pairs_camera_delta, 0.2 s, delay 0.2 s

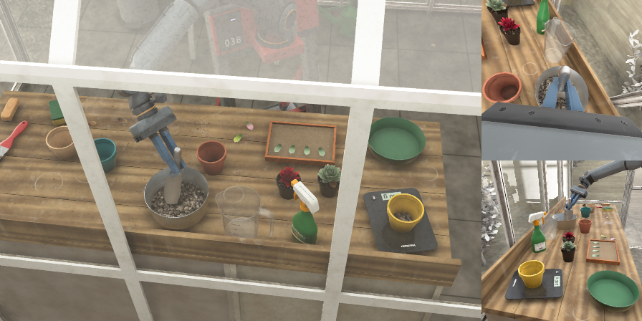R -180 18 1769, 48 86 16, -64 47 -61, 17. Camera 1522, -4 -64 -77

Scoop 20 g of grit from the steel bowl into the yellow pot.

position x=+12 y=+0 z=+9 rotation rx=+2.2 ry=-10.3 rz=+12.2 grip=-17
